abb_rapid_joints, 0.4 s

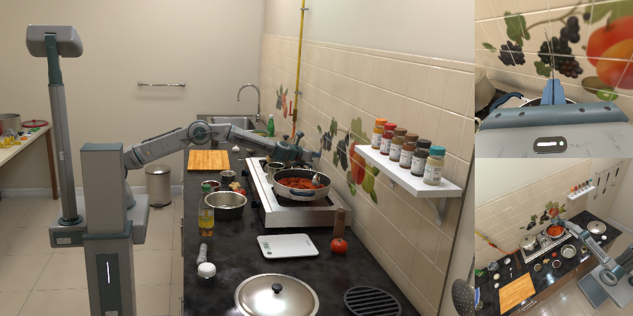R joints 87 61 -10 48 109 29 73, 141 -893 303, 40 -89 -21, -91 -41 -1, 1. Torso joints 581. Base. Camera -1566 -272 861, 94 -14 -31, -14 -99 3
MoveAbsJ [86.8,61.4,-10.1,48.5,109.1,29.0,72.6], vmax, fine, tool0;
g_MoveTo 1.4;
Set_torso [581.0];
Set_base [0.0,0.0,0.0];

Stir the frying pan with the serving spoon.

MoveAbsJ [88.3,47.0,-10.9,77.5,124.6,38.8,50.8], vmax, fine, tool0;
g_MoveTo 0.0;
